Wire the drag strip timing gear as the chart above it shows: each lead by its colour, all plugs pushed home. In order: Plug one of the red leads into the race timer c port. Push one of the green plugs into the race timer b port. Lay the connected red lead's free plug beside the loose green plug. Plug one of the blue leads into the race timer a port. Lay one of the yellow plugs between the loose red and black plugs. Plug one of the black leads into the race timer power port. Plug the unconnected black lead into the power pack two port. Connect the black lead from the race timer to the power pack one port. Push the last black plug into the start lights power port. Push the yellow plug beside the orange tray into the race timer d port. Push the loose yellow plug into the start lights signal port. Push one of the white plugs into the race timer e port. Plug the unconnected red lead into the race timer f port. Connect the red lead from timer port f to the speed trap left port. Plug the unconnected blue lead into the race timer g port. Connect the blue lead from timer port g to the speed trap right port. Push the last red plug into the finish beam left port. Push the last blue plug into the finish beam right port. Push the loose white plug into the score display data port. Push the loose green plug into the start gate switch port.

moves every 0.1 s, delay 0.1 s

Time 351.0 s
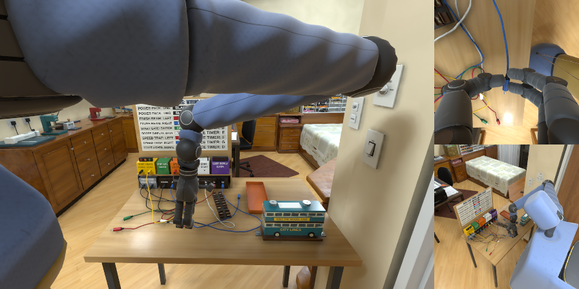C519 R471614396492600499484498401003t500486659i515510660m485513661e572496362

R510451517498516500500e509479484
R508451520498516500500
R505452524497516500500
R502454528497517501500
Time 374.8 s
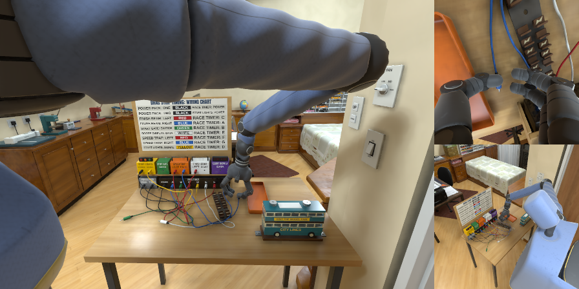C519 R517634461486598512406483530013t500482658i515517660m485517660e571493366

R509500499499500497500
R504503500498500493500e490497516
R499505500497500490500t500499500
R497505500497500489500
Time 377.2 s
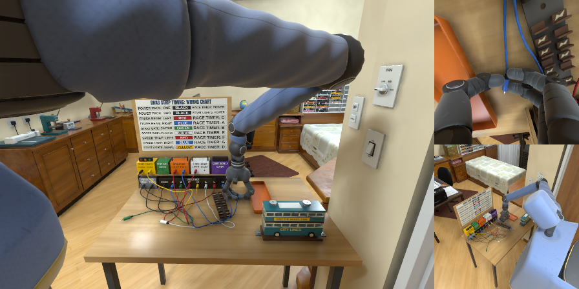C519 R520637460503600507405500531004t500485658i515509660m485513660e565492375

Rt500504498i500497498
Rm500495498
hold
Rt500506497i500496498m500494497
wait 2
R499487499t500507496i500495498m500493497
R499475497
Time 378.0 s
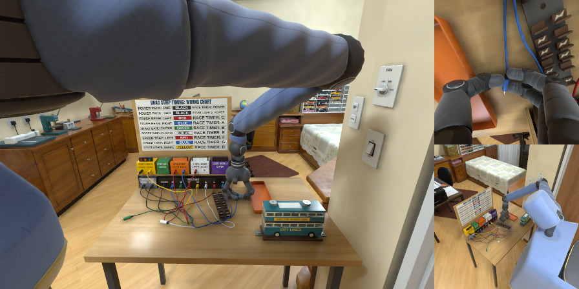C519 R520637460503600507405500531003t500485659i515509660m485512660e565492375

R497466489500499501500t500508495i500494497m500492496
R495463479500498502500e514486478
R494460472500498502500t500509495m500491496
R493457467500497501500
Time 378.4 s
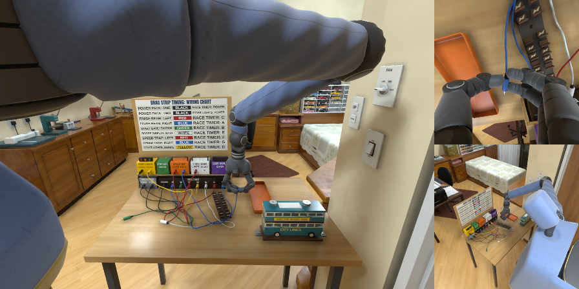C519 R519623455501600508404498529003t500485659i515509660m485512660e569487368

R491457467500497502500t500510494i500493496m500490495
R489457469500497502500
R487455471499497502500t500511493i500492496m500490494e512491474
R485454474499497502500e510490477
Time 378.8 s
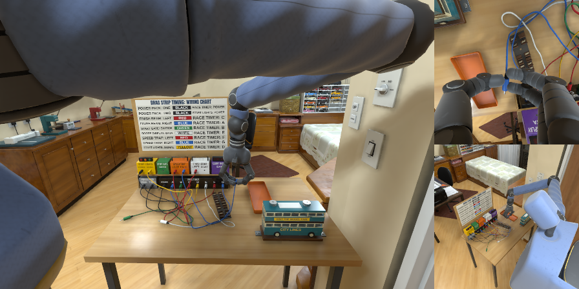C519 R515604441498600509403496525003t500485659i515509660m485512661e577483353

R482453478499497502500t500512492i500492495m500489493e508492481
R480452481499497502500t500513492i500491494m500488494e505493487
R478451484499497502500e504490490
R476451486499497502500e501489496
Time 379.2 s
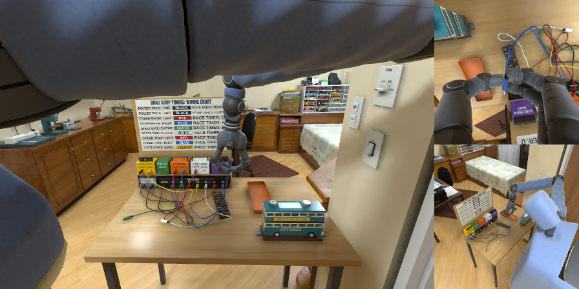C519 R508585432495599510402493520003t500485659i515508660m485512661e580479344

R474452488499496502500e500489499
R472455493500496503500e497486503
R468469506500496503500
R465484521499495503500
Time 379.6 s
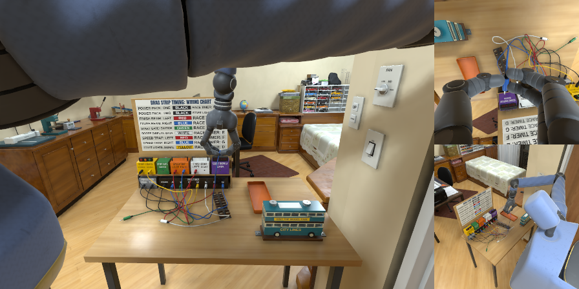C519 R497566429491599511402490515003t500485659i515508660m485512661e580474343

R469506533499495503500
R475523537500496503500
R481530537501497503500
R483531537501497503500e484505530
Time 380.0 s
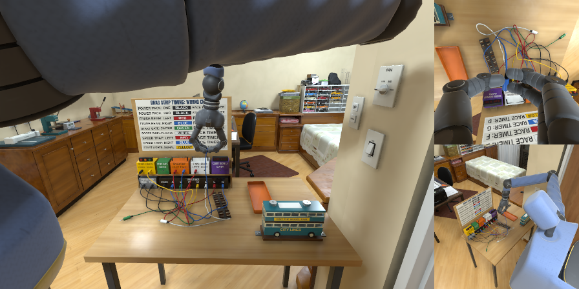C519 R485571443487599509401486509003t500485659i515508660m485512661e573470358

R485530538502496503500e483505529
R487529540502496503500
R491533536502496503500
R494539530502497502500
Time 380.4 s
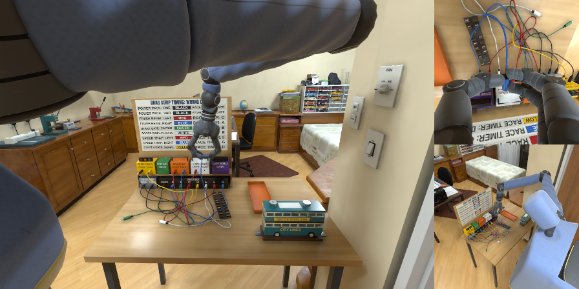C519 R479584460482598508402482503003t500485659i515508660m485512661e565472373

R497545520502498502500e489519517
R499546511
R500538505
R500527502
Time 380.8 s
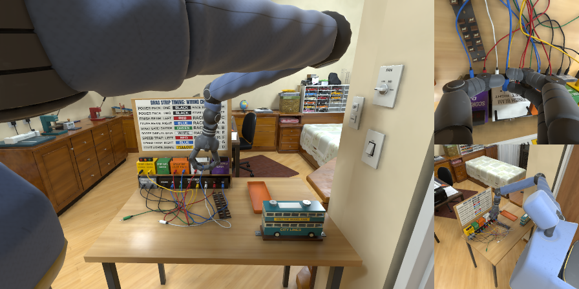C519 R478603469480598508402480500003t500485659i515508660m485512661e560479381

R499513500501500500500
R499503500
hold
hold
hold
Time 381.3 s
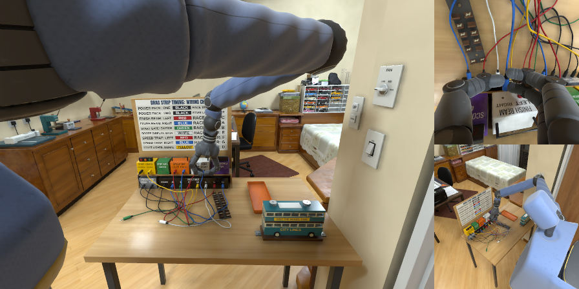C519 R478609469479598508402479500003t500485659i515508660m485512661e559483383

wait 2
R499501504t500515491i500489494m500486493
R500503509500501500500t500516490i500489493m500486492
R499504511i500488493
R500503510500501500500t500516490
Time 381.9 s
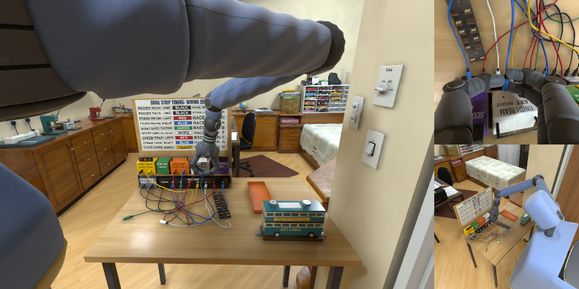C519 R478610472479597509402479501003t500485659i515508660m485512661e558484384

R500501508m500485492
R499499506
R499498504
R499498502
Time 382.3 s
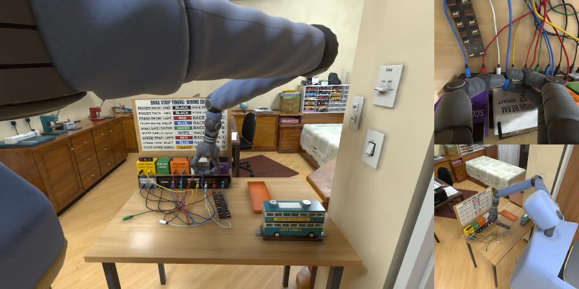C519 R479611475479597508402479502002t500485659i515508661m485512661e556484387

hold
hold
R499497503e497499503
R499497506e497498504
